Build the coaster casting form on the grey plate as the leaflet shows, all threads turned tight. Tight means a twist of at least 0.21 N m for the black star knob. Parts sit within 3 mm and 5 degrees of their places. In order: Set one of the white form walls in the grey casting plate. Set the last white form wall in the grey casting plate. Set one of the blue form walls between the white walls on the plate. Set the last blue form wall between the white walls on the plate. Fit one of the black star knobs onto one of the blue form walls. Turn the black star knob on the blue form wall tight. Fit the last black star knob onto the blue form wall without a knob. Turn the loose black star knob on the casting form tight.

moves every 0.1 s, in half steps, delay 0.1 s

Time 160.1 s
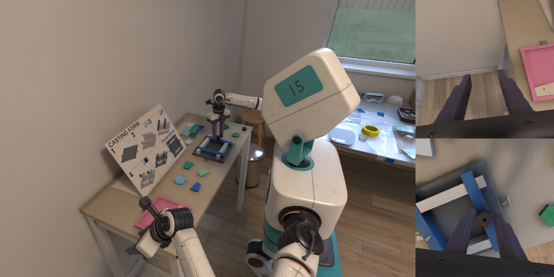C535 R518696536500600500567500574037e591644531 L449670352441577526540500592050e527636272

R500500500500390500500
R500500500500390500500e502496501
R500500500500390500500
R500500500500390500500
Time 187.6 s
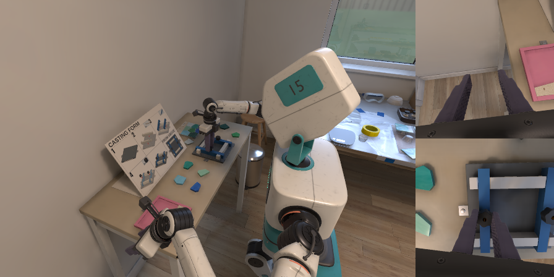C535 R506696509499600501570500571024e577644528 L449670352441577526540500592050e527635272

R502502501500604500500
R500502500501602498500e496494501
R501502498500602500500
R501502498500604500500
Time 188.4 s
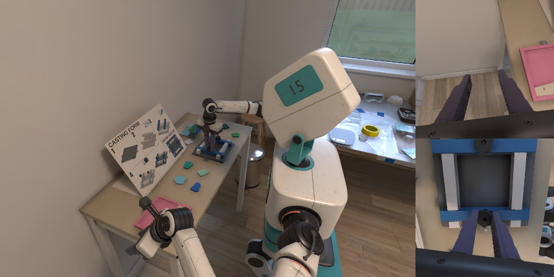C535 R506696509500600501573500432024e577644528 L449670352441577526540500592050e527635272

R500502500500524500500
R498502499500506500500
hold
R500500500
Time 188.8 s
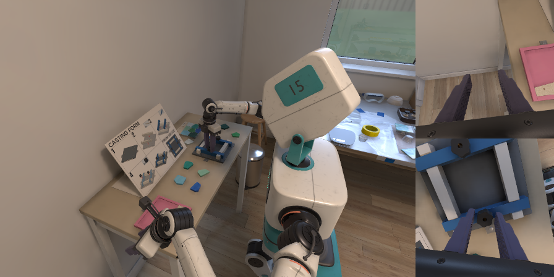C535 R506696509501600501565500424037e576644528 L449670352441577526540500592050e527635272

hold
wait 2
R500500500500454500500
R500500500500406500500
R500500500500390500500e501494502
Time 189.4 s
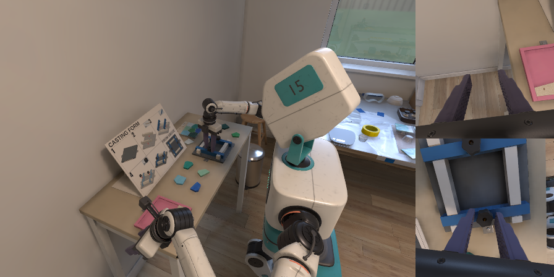C535 R506696509500600501587500451037e577644528 L449670352441577526540500592050e527635272

R500500500500390500500
R498498499500390500500
R498500499500390500500
R500500500500390500500
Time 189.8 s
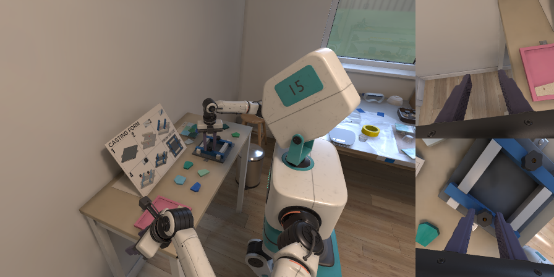C535 R506696509500600501595500531037e577644528 L449670352441577526540500592050e527635272

R500500500500390500500
R500500500500390500500
R500500500500390500500
R500500500500390500500e501494502
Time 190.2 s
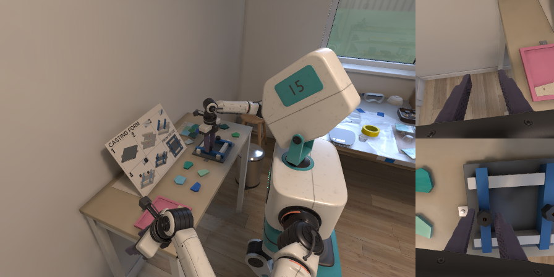C535 R506696509499600501541500591037e577644528 L449670352441577526540500592050e527635272

R500500500500388500500
R498498499500388500500
R500500500498390499500
R500500500498390499500
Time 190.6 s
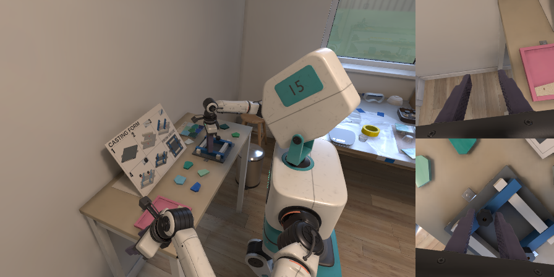C535 R506696509499600500459500591037e577644528 L449670352441577526540500592050e527635272

R500500500500390500500
R501500498500390500500
R501500498500390500500e499494502
R500500500500390500500
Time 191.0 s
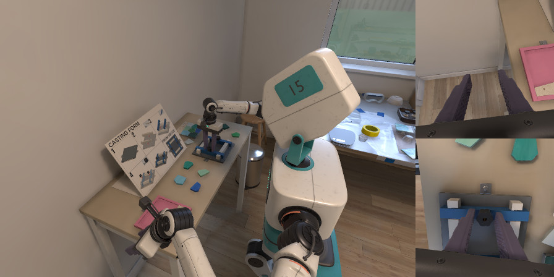C535 R506696508500600499405500531037e577644528 L449670352441577526540500592050e527635272

R499500502500398500500
R500500500500436500500
R500500500500476500500
hold
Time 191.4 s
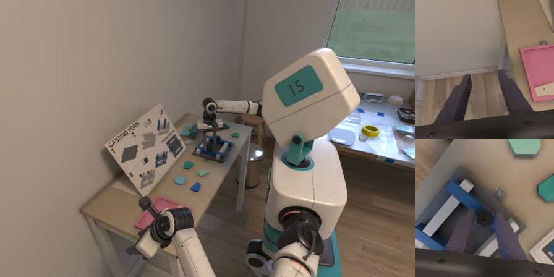C535 R506696509500600499402500481037e577644528 L449670352441577526540500592050e527635272

R500500500500502500463
hold
hold
hold
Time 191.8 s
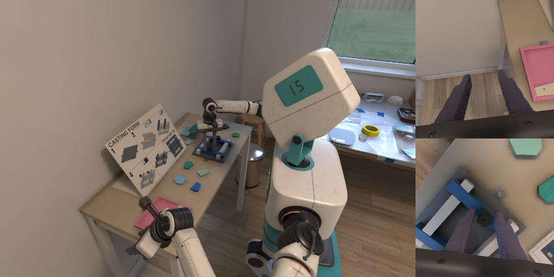C535 R506696509500600499402500482024e577644528 L449670352441577526540500592050e527635272

hold
hold
R500500500500506500500
R500500500500546500500
R500500500500588500500
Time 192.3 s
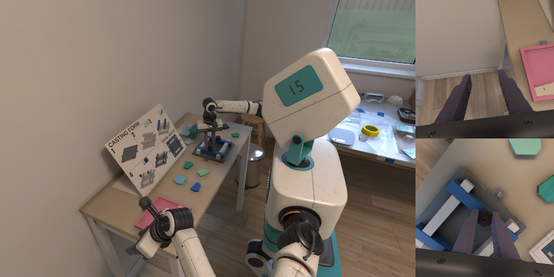C535 R506696509500600499401500488024e577644528 L449670352441577526540500592050e527635272

R500500500500606500500
R500500500500608500500
R500500500500610500500
R500500500500610500500e501492502
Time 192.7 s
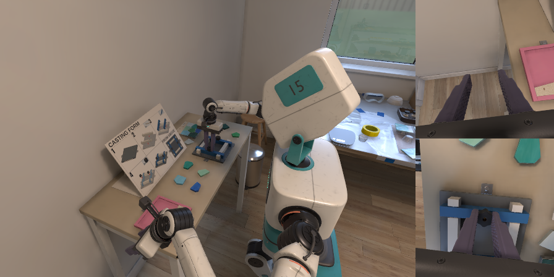C535 R506696509499600499422500562024e577645528 L449670352441577526540500592050e527635272

R500500500500610500500
R500500500500610500500
R500500500500610500500
R500500500500610500500
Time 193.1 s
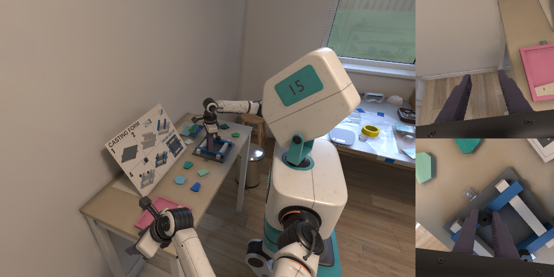C535 R506696509499600500494500600024e578644528 L449670352441577526540500592050e527635272

R500500500500610500500
R500500500500608500500
R500500500500608500500
R500500500500610500500
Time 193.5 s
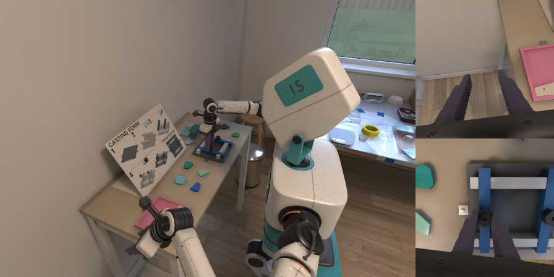C535 R506696509499600501569500572024e577644528 L449670352441577526540500592050e527635272

R500500500500610500500e499494502
R500500500500610500500
R500500500500610500500
R500500500500610500500
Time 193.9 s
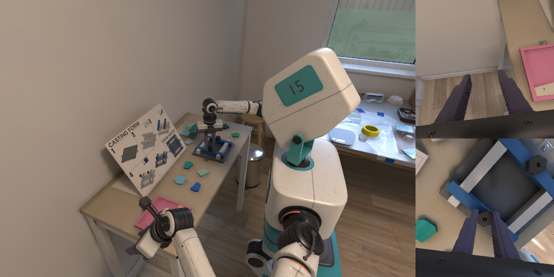C535 R506696509500600501600500497024e577644528 L449670352441577526540500592050e527635272

R500500500500610500500
R500500500500602500513
R500500500500566500500
R500500500500526500500
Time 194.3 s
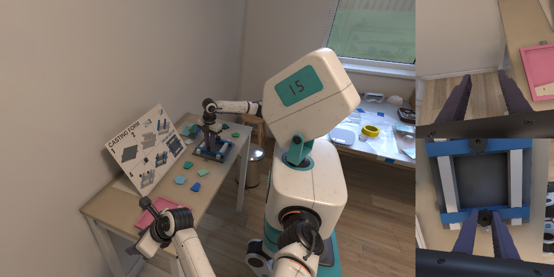C535 R506696509501600501570500429024e576644528 L449670352441577526540500592050e527635272

R500500500500506500500
hold
hold
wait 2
R500500500500454500500
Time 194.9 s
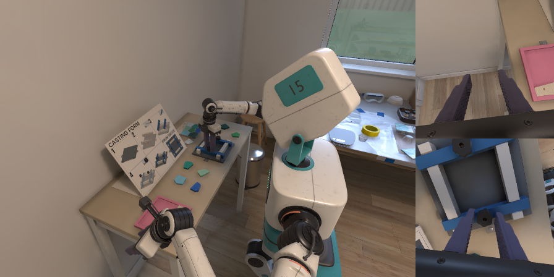C535 R506696509501600501566500425037e576644528 L449670352441577526540500592050e527635272

R500500500500408500500e501494502
R500500500500390500500
R500500500500390500500
R500500500500390500500
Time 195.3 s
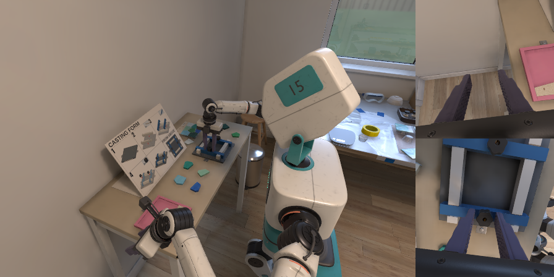C535 R506696509500600501598500481037e577644528 L449670352441577526540500592050e527635272

R500500500500390500500
R498500499500390500500
R498500499500388500500
R500500500500388500500e503494503
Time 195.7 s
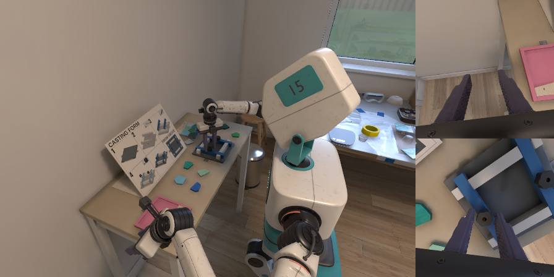C535 R506696509499600501580500560037e577644528 L449670352441577526540500592050e527635272

R500500500500390500500
R500500500500390500500
R500502500500390500500
R500500500500390500500
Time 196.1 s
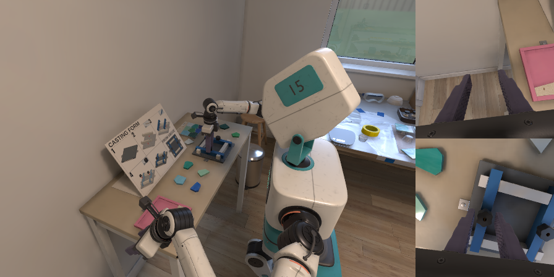C535 R506696509499600500509500600037e578644528 L449670352441577526540500592050e527635272

R500498500500390500500
R500500500498390499500
R500500500498390499500
R501500498500390500500e498492501
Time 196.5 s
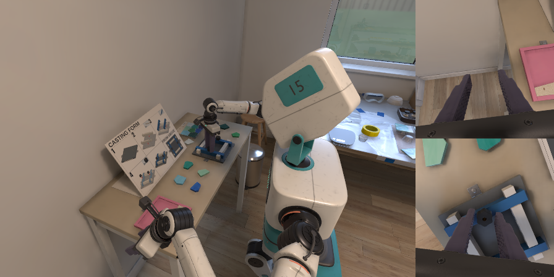C535 R506696509499600499432500573037e577645528 L449670352441577526540500592050e527635272

R501500498500390500500
R500500500500388500500
R500502500500396500500
R500500500500436500500
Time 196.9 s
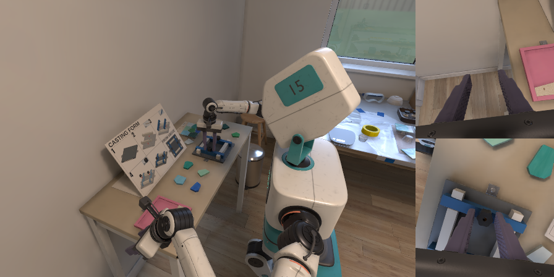C535 R506696509500600499400500499037e577644528 L449670352441577526540500592050e527635272

R500498500500478500500
hold
R499500502500500500463
hold
R500500500
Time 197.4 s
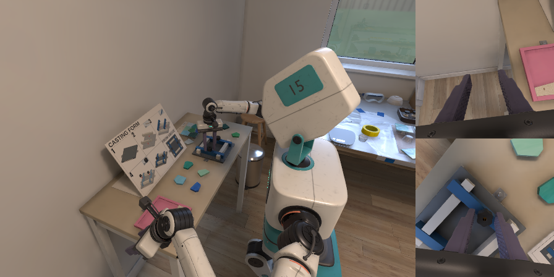C535 R506696509500600499402500480037e577644528 L449670352441577526540500592050e527635272

hold
hold
hold
R500500500500508500500
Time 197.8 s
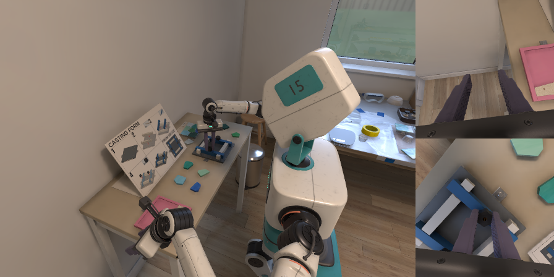C535 R506696509500600499402500480024e577644528 L449670352441577526540500592050e527635272

R500500500500548500500
R500500500500588500500
R500500500500606500500
R500500500500610500500
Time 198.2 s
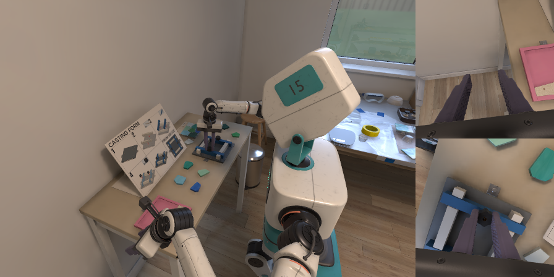C535 R506696509500600499406500534024e577644528 L449670352441577526540500592050e527635272

R500500500500610500500
R500500500500610500500e501494502
R500500500500610500500
R500500500500610500500
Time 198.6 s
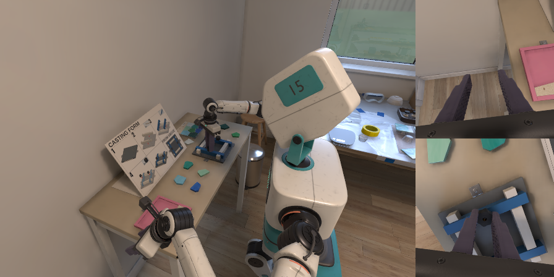C535 R506696509499600499462500593024e578644528 L449670352441577526540500592050e527635272

R500500500500610500500
R500500500500610500500
R500500500500610500500
R499500502501610498500
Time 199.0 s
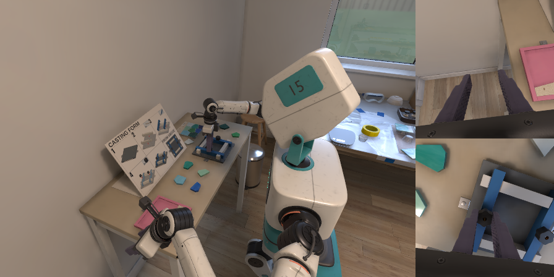C535 R506696509499600500543500590024e578644528 L449670352441577526540500592050e527635272

R499500502501610498500e496494501
R499500502500610500500
R499500502500610500500
R499500502500610500500
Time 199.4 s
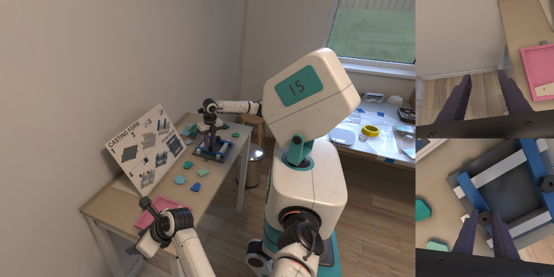C535 R506696509499600501596500529024e577644528 L449670352441577526540500592050e527635272

R499502502500610500500
R499502502500610500500
R500502500501610498500
R500502500500604500513e498494501
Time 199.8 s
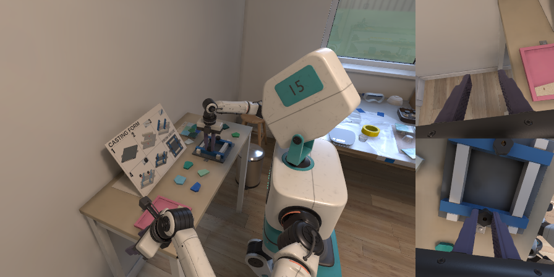C535 R506696509500600501586500448024e577644528 L449670352441577526540500592050e527635272

R502502501500566500500
R502500501501526498500
hold
hold
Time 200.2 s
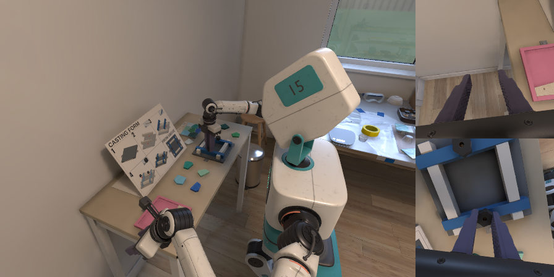C535 R506696509501600501566500425037e577644528 L449670352441577526540500592050e527635272

R500500500500500500500
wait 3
R500500500500454500500
R500500500500406500500
R500500500500390500500
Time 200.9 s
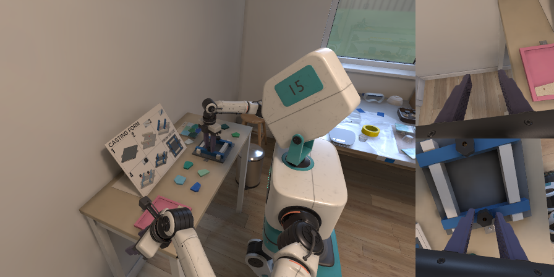C535 R506696509500600501582500443037e577644528 L449670352441577526540500592050e527635272

R500500500500390500500
R499500502500390500500
R498500501500390500500
R498500499500390500500
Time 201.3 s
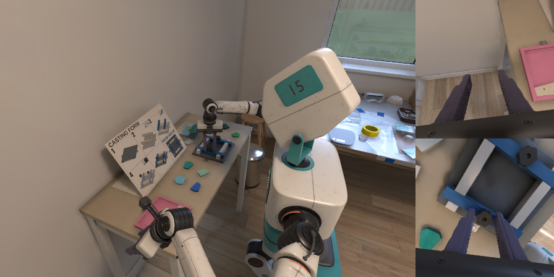C535 R506697509500600501597500522037e577644528 L449670352441577526540500592050e527635272

R501500498500390500500e501494502
R500500500500390500500
R500500500500390500500
R500502500500390500500
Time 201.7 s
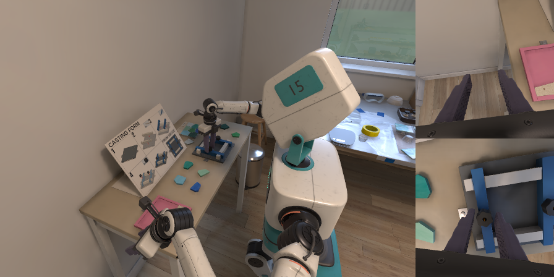C535 R506696509499600501549500587037e577644528 L449670352441577526540500592050e527635272

R500500500500388500500
R500498500500388500500
R500500500500390500500
R500500500500390500500
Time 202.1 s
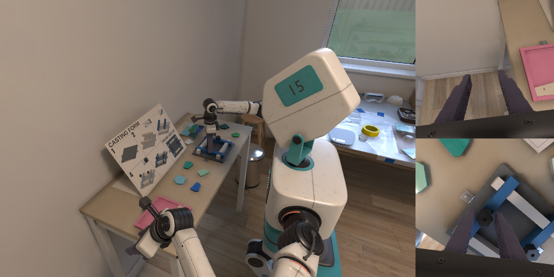C535 R506696509499600500467500594037e578645528 L449670352441577526540500592050e527635272

R500500500500390500500e499492502
R501500498500390500500
R500500500500390500500
R500502500501390498500
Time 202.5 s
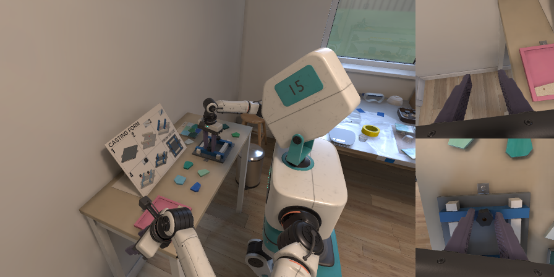C535 R506696509499600499408499539037e578644528 L449670352441577526540500592050e527635272

R500500500501398498500
R500498500500436500500
R500500500500476500500
hold
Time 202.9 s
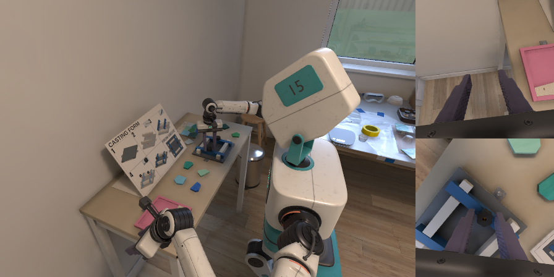C535 R506696509500600499402500480037e577644528 L449670352441577526540500592050e527635272

R500500500500502500463
hold
hold
hold
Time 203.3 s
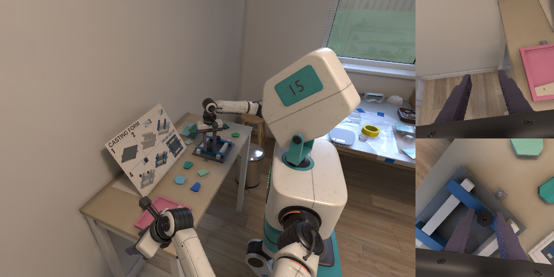C535 R506697509500600499402500481031e577644528 L449670352441577526540500592050e527635272

hold
hold
R500500500500506500500
R500500500500546500500
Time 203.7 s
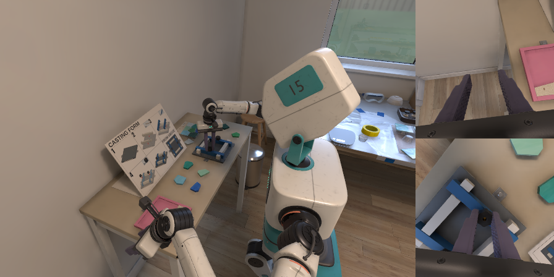C535 R506697509500600499402500482024e577644528 L449670352441577526540500592050e527635272

R500500500500588500500
R500500500500606500500
R500500500500610500500
R500500500500610500500e503492503
